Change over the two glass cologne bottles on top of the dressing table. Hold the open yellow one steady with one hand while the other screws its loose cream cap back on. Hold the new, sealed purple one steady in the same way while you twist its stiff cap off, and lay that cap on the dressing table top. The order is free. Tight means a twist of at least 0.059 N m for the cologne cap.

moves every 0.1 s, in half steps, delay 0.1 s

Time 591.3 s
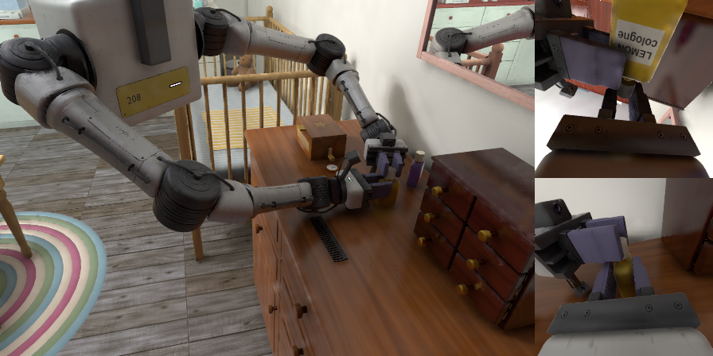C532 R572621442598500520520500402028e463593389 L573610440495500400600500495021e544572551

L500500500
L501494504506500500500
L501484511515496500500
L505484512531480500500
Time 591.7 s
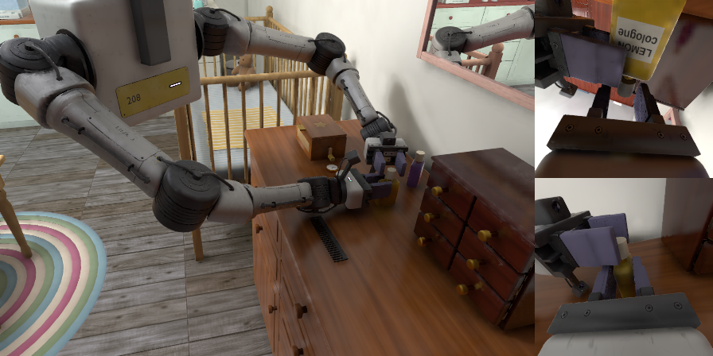C532 R572621442598500520520500402028e463593389 L573609441496505400600500496046e544570553

L509488513545462502500
L509490511552454506500
L509492513553452510500
L508492510554450517500
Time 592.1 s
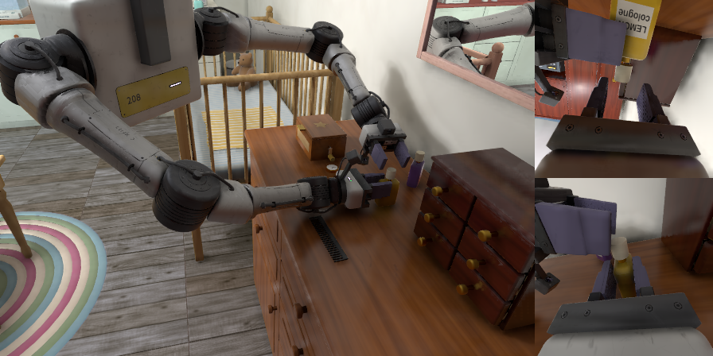C532 R571621442598500520520500402028e463593389 L574607443520534408598501522047e542564558

L506490510552450520500
L505490505549450524500
L503490503548450528500
R500500500 L499492502545450533500
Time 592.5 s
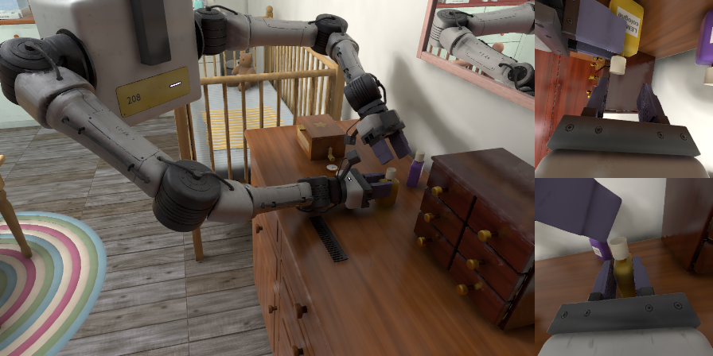C532 R572621442598500520520500402028e463593389 L575604444541571442581501558047e547556551

L498492499542450536500
L497494497539450540500
L495492495536450543500
L492492492531450548500
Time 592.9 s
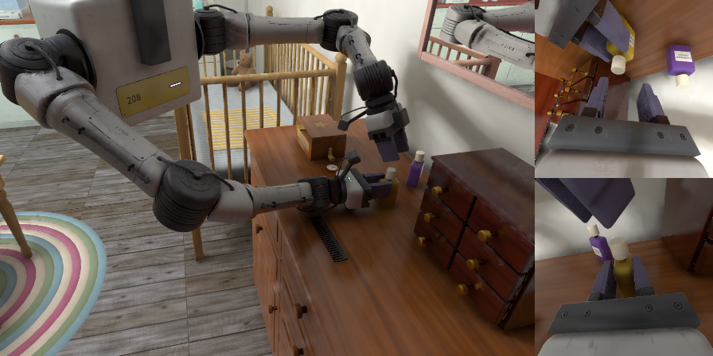C532 R572621442598500520520500402028e463593389 L575603444534590474559501581047e550551539

L490490491524450548500
L490490491519454545500
L492492492514458539500
L495496495508452525500
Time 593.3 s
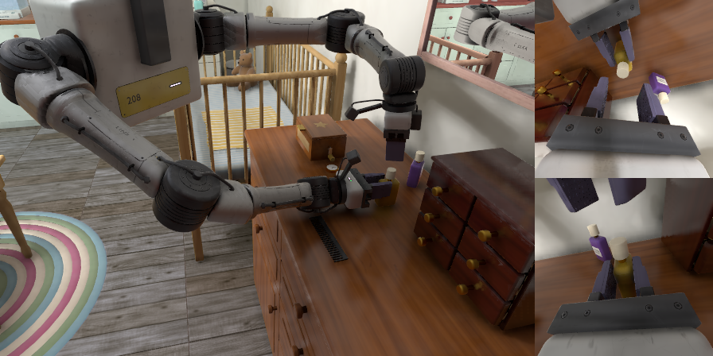C532 R572621442598500520520500402028e463593389 L572601442504600499525501597047e552549522

L499500498502438509500
L500502500500418500500
L500500500501400498500e499494502
L500500500501390498500
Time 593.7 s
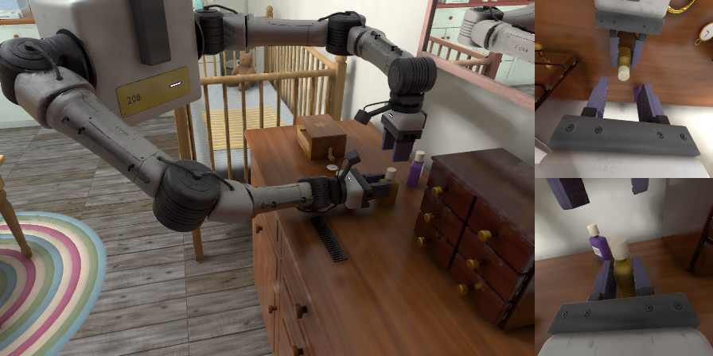C532 R572621442598500520520500402028e463593389 L572601442500600500469500595047e552550521

L500500500500390500500
L502502501500388500500
L502500501500388500500e501500498
L500500500500388500500
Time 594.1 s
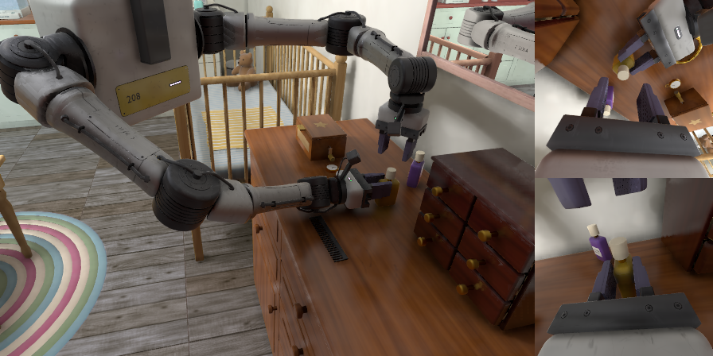C532 R572621442598500520520500402028e463593389 L572601442500600500415500553047e552550521

L500500500500390500500
L500500500500390500500e501498498
L500500500500388500500
L500500500501388498500
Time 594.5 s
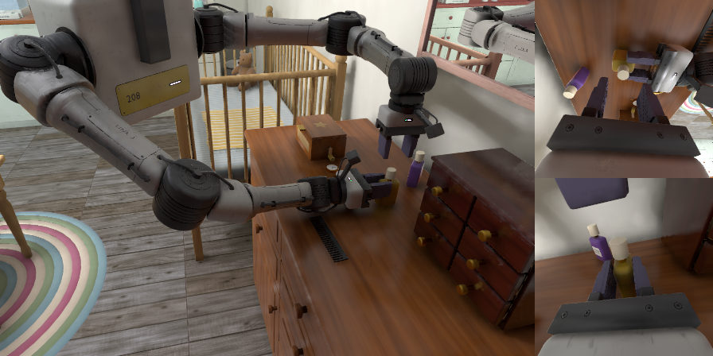C532 R572621442598500520520500402028e463592389 L572601442500600500403500477047e552550521

L500502500500388500500e501500498
L500500500500388500500
L500498500500388500500
Re501500498 L500500500500390500500e500498500
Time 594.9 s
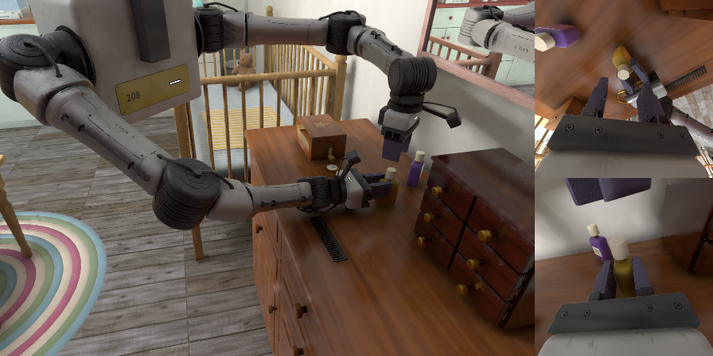C532 R572621442598500520520500402028e463592390 L572601442500600500449500414047e552550521

L500500500500390500500
L500500500500390500500
L500500500500388500500e501500498
L499500502500388500500
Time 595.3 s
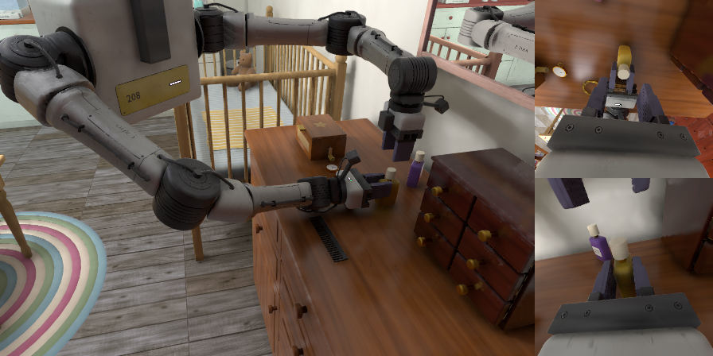C532 R572621442598500520520500402028e463592389 L572601442500600500526500403047e552550521

L500500500500390500500
L500500500500404500500e501500498
L500500500500422500500
L500498500500454500500
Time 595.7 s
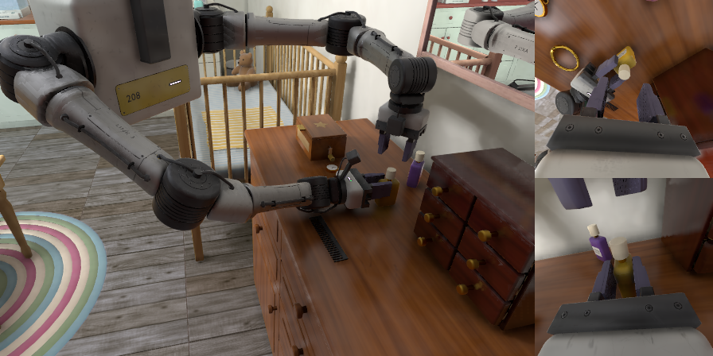C532 R572621442598500520520500402028e463592389 L572600442500600500587500450047e552550521

hold
hold
hold
L500514500500498500500
L501530502500496500500
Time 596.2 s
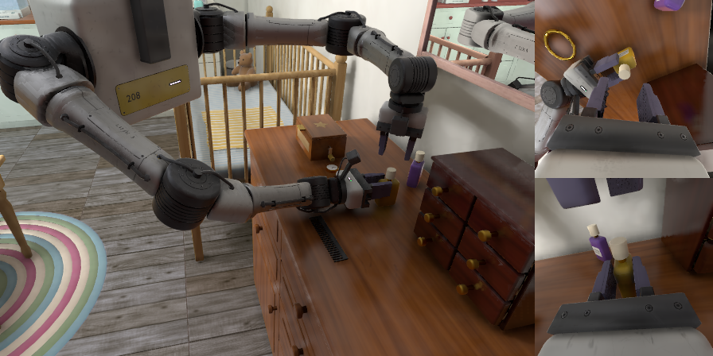C532 R572621442598500520520500402028e463592389 L572601442500600500590500457047e552550521

L501544502500494500500
L502546501501494498500
L500542500501494498500
L500532500e501506498
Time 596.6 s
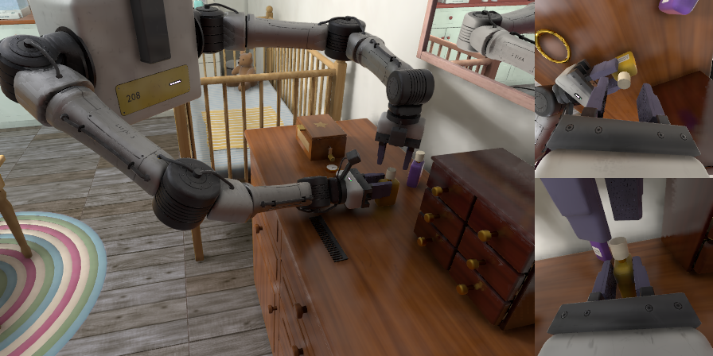C532 R572621442598500520520500402028e463592389 L573608442500600500592500460047e551554520

L500520500e500500500
L500510500e500502500
hold
hold
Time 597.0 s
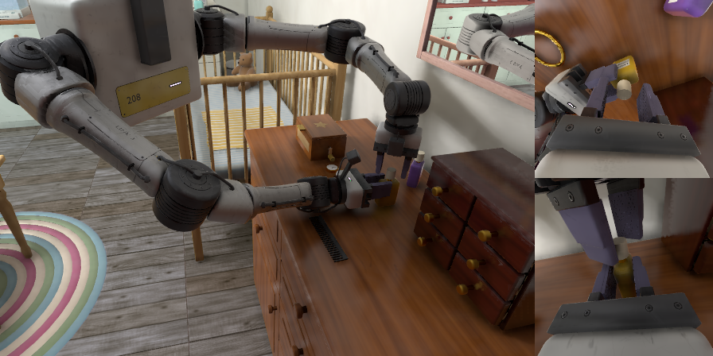C532 R572621442598500520520500402028e463593389 L573613442500600500592500462047e551555520

hold
L500500500500500500470
hold
hold
hold
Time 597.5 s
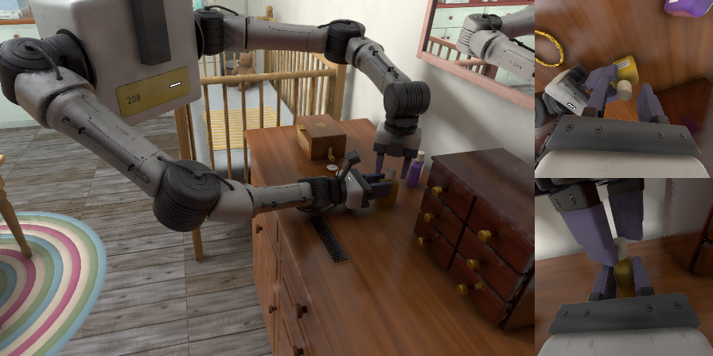C532 R571621442598500520520500402028e463593389 L573613442500600500592500462037e551555520

hold
hold
L500500500
hold
L500500500500500500494
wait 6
L500502500500528500500
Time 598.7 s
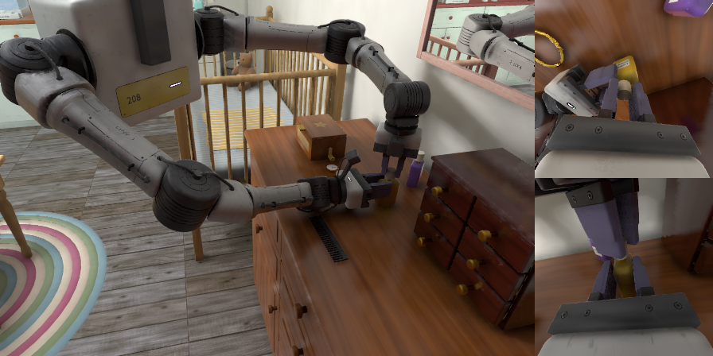C532 R571621442598500520520500402028e463593389 L573613442500600500592500462020e551555520

L500502500500558500500
L500504500499586502500
L500504500499602502500e500496500
L500504500500612500500
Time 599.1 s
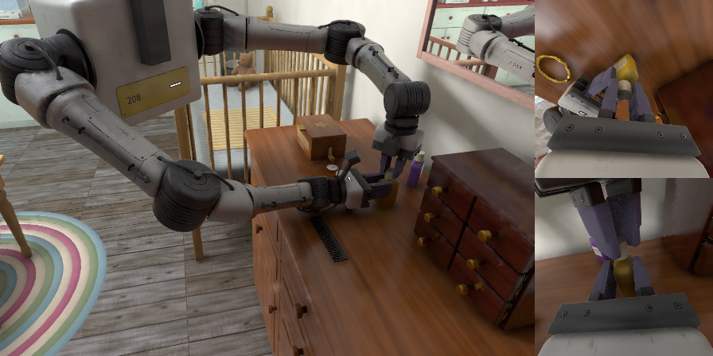C532 R571621442598500520520500402028e463593389 L573613442500600500566500425020e551555520

L500504500500616500500
L500504500502614501500
L499504502502614501500e501496498
L499504502500616500500
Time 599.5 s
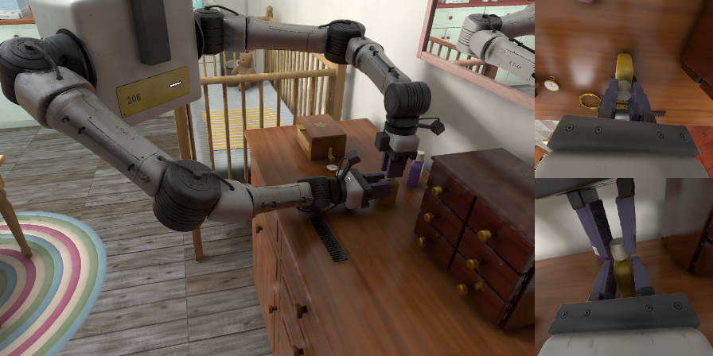C532 R571621442598500520520500402028e463593389 L573613442500600500501500400020e551556520

L499504502500616500500
L499504502502614501500
L499504502502614501500e500494500
L499504502502616501500
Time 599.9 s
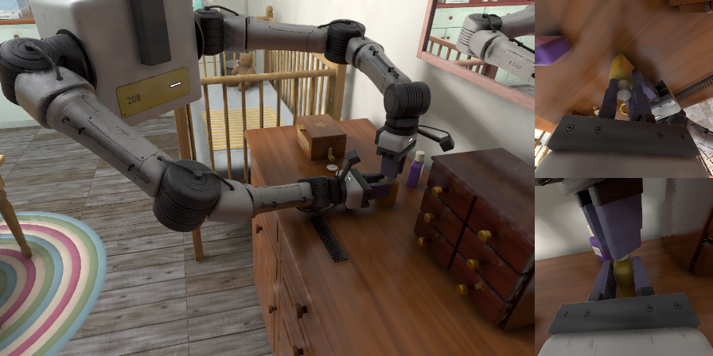C532 R571621442598500520520500402028e463593389 L573614442500600500428500431020e551555520

L499504502502614501500
L499504502502614501500
L499504502500614500500e499494502
L499504502500616500500
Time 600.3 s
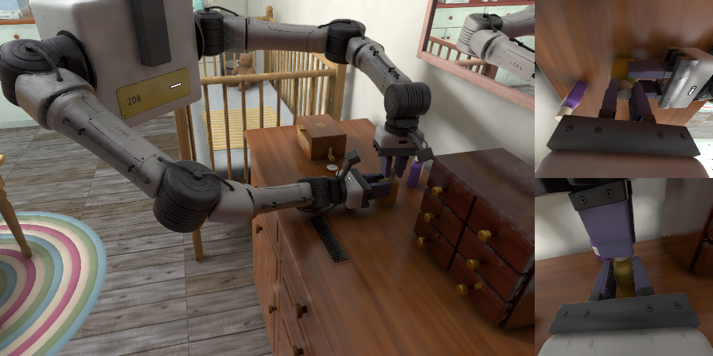C532 R572621442598500520520500402028e463593389 L573614442500600500401500516020e551555520

L499504502500614500500
L499504502502614501500
L499504502500614500500e501498498
L500504500500616500500
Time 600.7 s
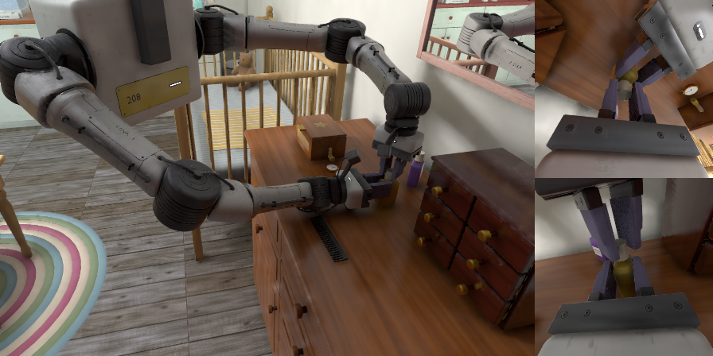C532 R572621442598500520520500402028e463593389 L573614442500600500444500583020e551554520

L500504500500616500500
L500504500500614500500
L500504500500612500500e500496500
L500504500500600500500
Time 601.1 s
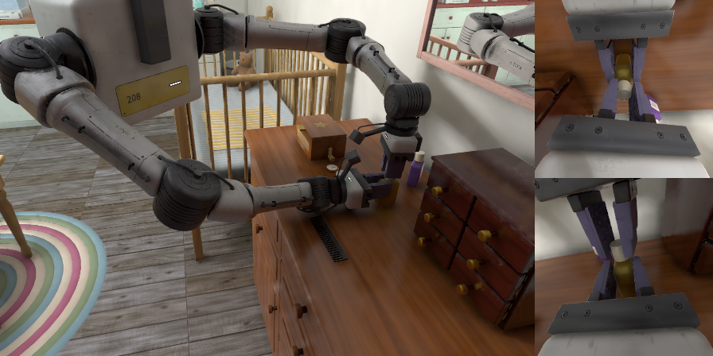C532 R572621442598500520520500402028e463592389 L573614442500600500523500597020e551554520

L500502500500580500500
L500502500500548500500
L499502502500520500500
hold
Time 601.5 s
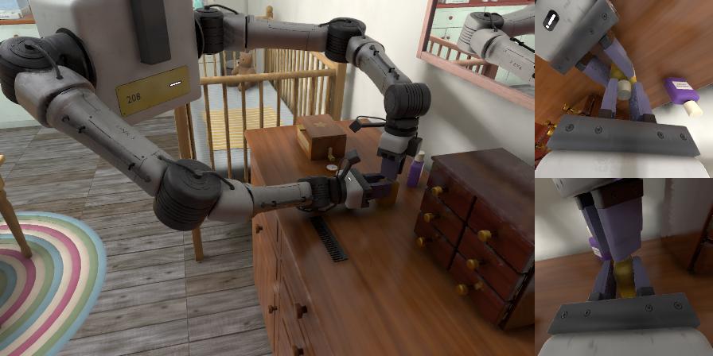C532 R572621442598500519519500402028e463593389 L573614442500600500564500577021e551554520

hold
R500500500500498500526 L500502500500502500526
hold
hold
hold
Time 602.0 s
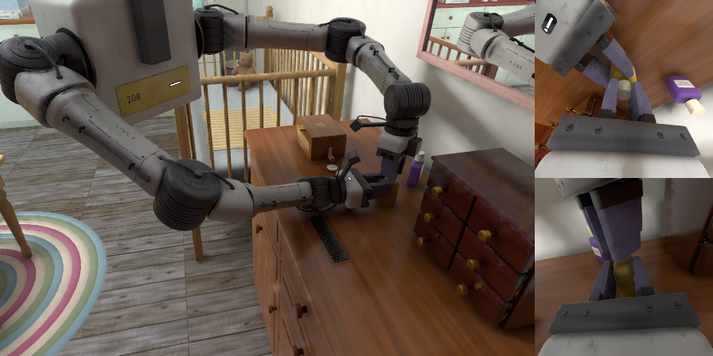C532 R572621442598500519519500402028e463593389 L573614442500600500564500577022e551554520

hold
hold
hold
hold
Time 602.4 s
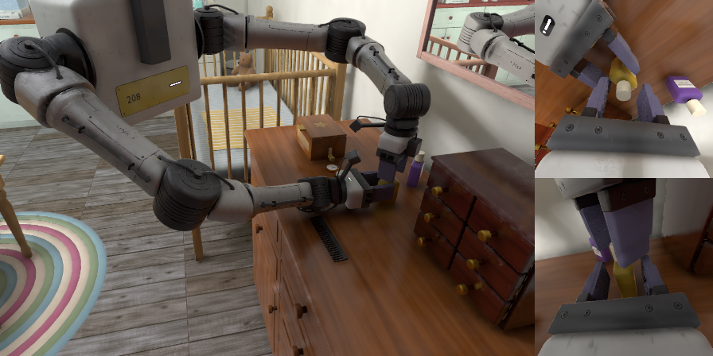C532 R572621442598500520520500402054e463593389 L573614442500600500565500576046e551554520

R492498498 L500490500
R480494497 L500472500
R467482493 L498446499500488500500
R457460490 L497422497500468500500
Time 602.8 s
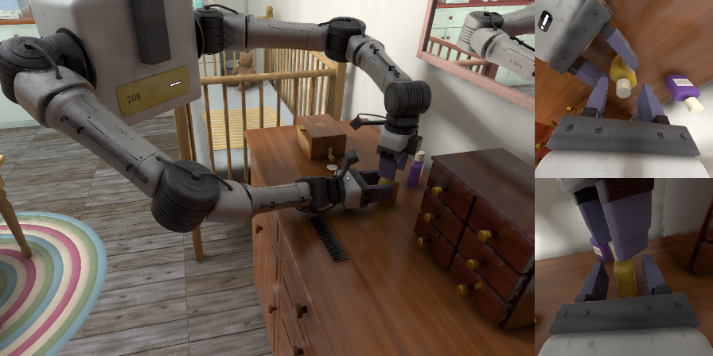C532 R570621442598500520520500402054e462592387 L573612442500600500565500576046e552553520

R459438491e489462447 L492408490500446500500e501452498
R471424494e496448453 L484408483500432500500e499450489
R482422497e502446463 L477414477500428500500e498454483
R486426496e502450469 L472424474500432500500
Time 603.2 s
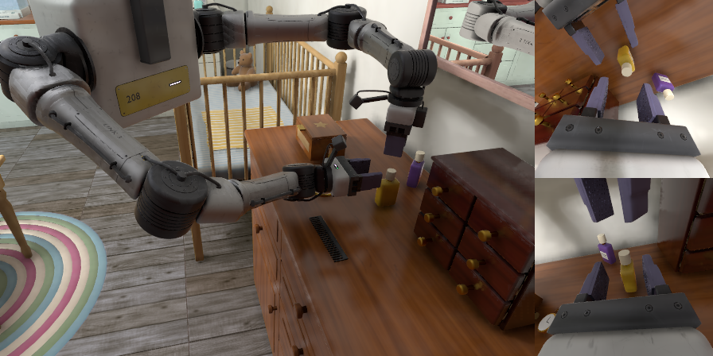C532 R562608440598500520520500402054e460583375 L570592440500600500530500595046e551543519

R488440497e504458478 L473440476500442500500
R492458498 L480460482502460501500
R496478501 L490478491502478501500
R498490501 L495492496
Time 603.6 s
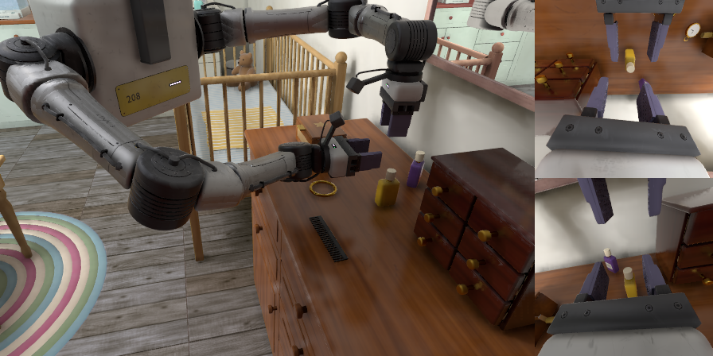C532 R559597439598500520520500402054e460576372 L565581435500600500494500600046e551538515

hold
hold
hold
L502500501 B500500504
B500500516
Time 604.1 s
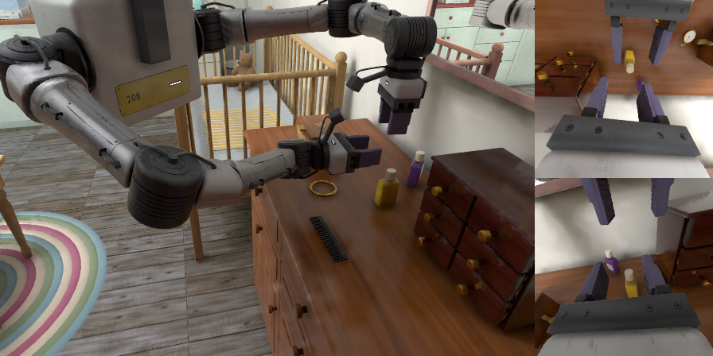C532 R559596439598500520520500402054e461576372 L565581435500600501492499600046e551537516

B500500534
B500500551
B500500562
B500500568
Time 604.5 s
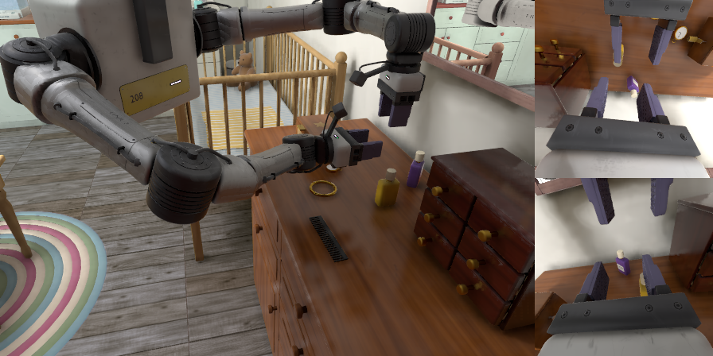C532 R563596455595500531531500405054e474576379 L569581452500600501482499598046e545537533

B500500567
B500500561
B500500550
B500500534
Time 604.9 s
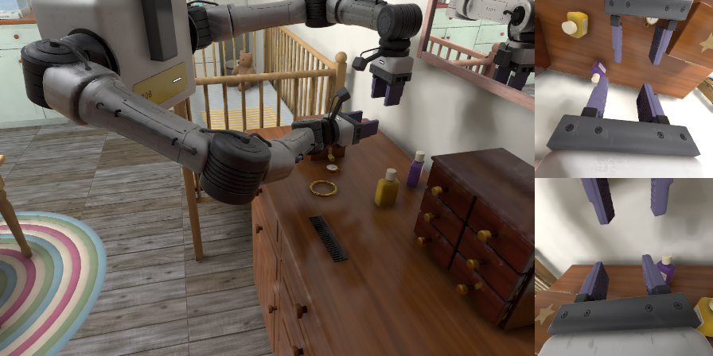C532 R565596483588500548548500412054e491576391 L572581481500600501464500593046e533538555

B500500515
hold
hold
R511500489500510500527 L511506491500490500500 B500500501
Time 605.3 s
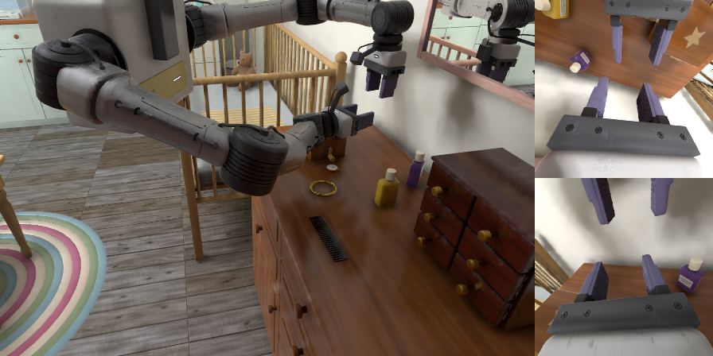C532 R564596490586500551551500414054e493576393 L571581488500600500460500592046e531538558

R525502476500520500500 L524512480500476500500
R545502456500536500500 L542524462500458500500
R560504438500548500500e506504524 L554532446500442500500
R569506430500554500500e507510535 L562536440500434500500
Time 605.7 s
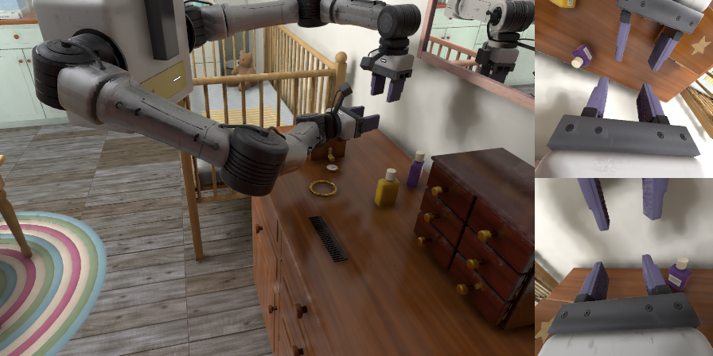C532 R571596483594500535535500406057e494578396 L578584482500600500441499581046e534540548

R569510430500556500500e497538543 L564534441499434498500
R564522439500556500500e487564556 L561536442499436498500
R554534446500552500500e484568568 L556534445501440498500
R537538462500538500500e484556560 L545528456500452500500
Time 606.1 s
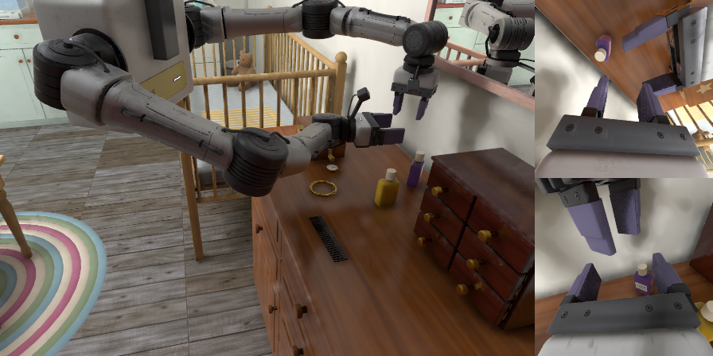C532 R584599471600500501501500400081e493584403 L589590472500600500414500550046e535543533

R523534477500522500500e484544545 L534518468500468500500
R511524491500510500500e486530527 L522510481501484498500
R502514499e490520514 L511506491
L505502497
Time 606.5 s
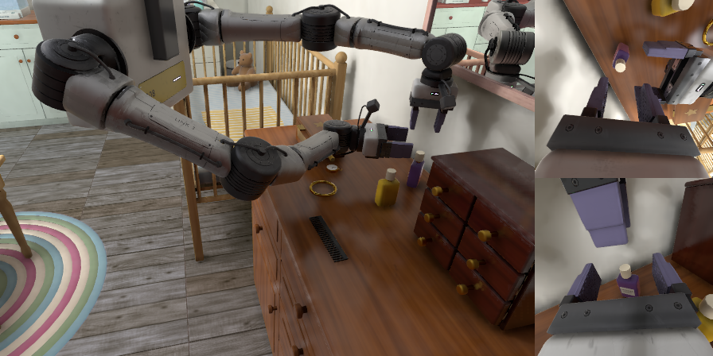C532 R589605465598500482482500402081e490593413 L596595464499600500404499527046e534546517

hold
hold
hold
R510514501500502500500 L502516501
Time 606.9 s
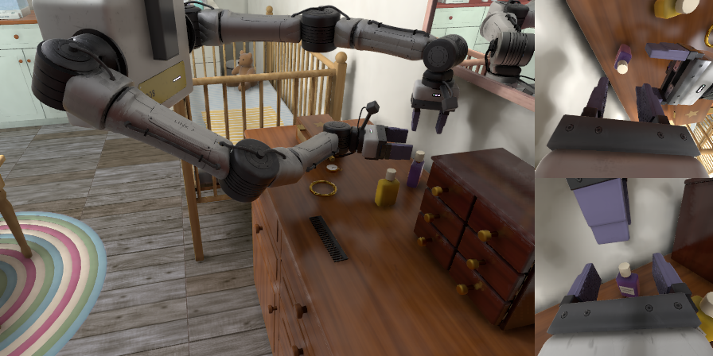C532 R589606465598500482482500402081e490595413 L597595464500600500404500527046e534547516

R521528499500504500500 L502536501
R531548500500506500500 L503564503
R536560497500506500500 L503576503
R528556497 L501570502
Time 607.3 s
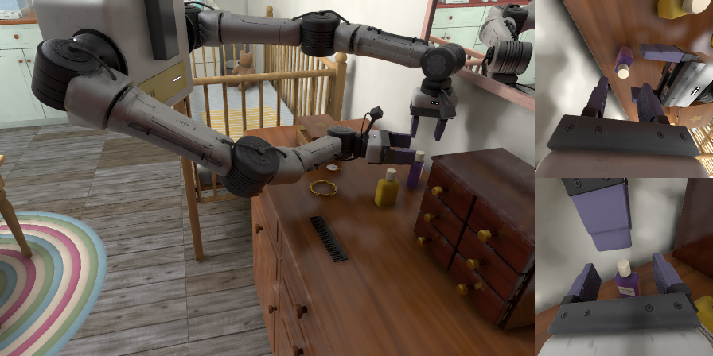C532 R594613465598500479479500402081e490595424 L598604464500600500404500527046e533553514

R518540496500502500500 L501548502
R509526496 L500528500
R504514499 L501514498
R502506501 L501506498
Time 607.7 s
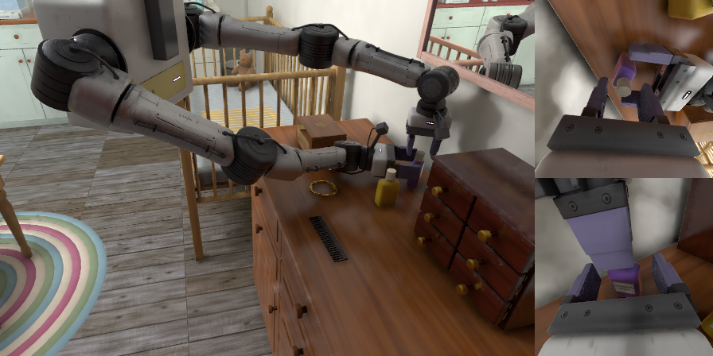C532 R598621464597499477477500403081e489595430 L598613464500600500404500527046e533557513

hold
L500500500
hold
R501500498500500500461 L500500500500500500465
hold
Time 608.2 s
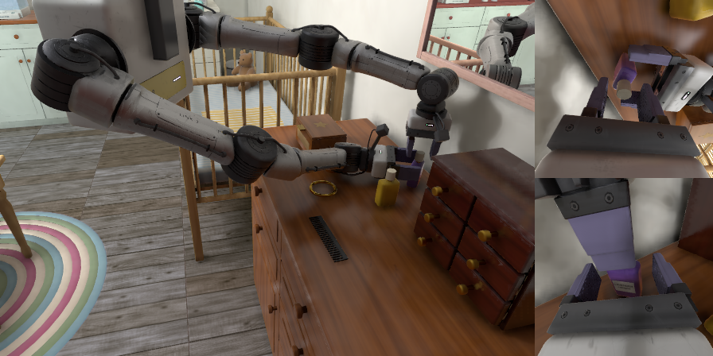C532 R598621465597500477477500403081e489595431 L598614464500600500404500527046e533557513

R500500500
hold
hold
hold
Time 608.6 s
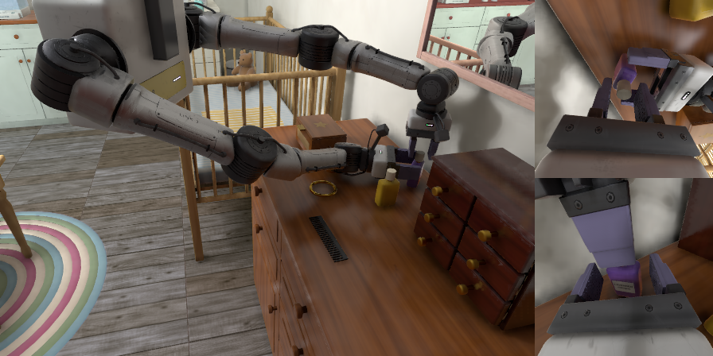C532 R598621465597500478478500403068e489595431 L598614464500600500404500527032e533557513

hold
hold
hold
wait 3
L501500502500474500500
